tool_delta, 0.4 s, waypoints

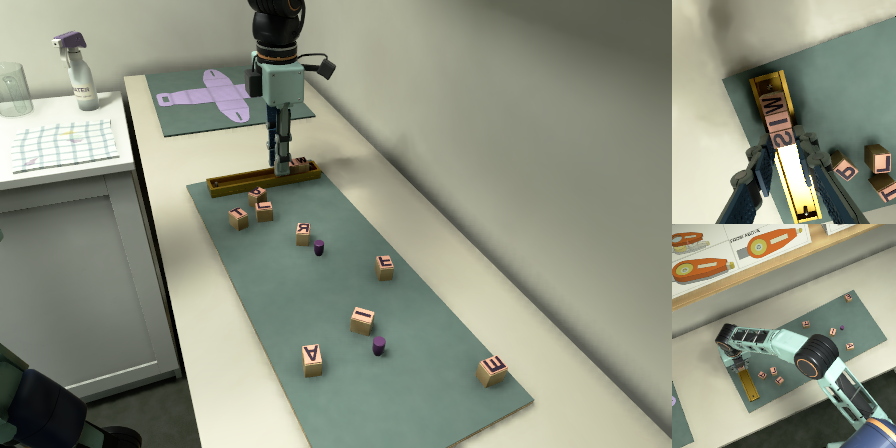R -84 424 754, -1 100 0, 40 1 -92, 25. Base. Camera 476, 3 60 80, 100 -5 0

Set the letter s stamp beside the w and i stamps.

R500500501500499500517 B500500500
